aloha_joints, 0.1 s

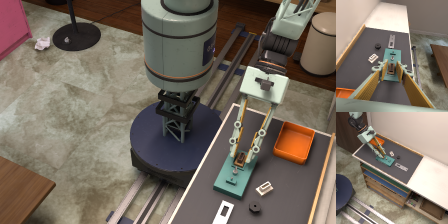R joints 31 49 144 49 -50 15, 423 -462 80, 0 -68 -74, -100 0 -1, 34. Torso joints 160. Base. Camera 546 -1182 976, -31 62 -72, 90 44 -1
[0.536, 0.861, 2.515, 0.851, -0.880, 0.269, 0.19, 0.160, 0.000, 0.000, 0.000]

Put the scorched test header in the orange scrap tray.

[0.532, 0.865, 2.512, 0.863, -0.883, 0.260, 0.00, 0.160, 0.000, 0.000, 0.000]
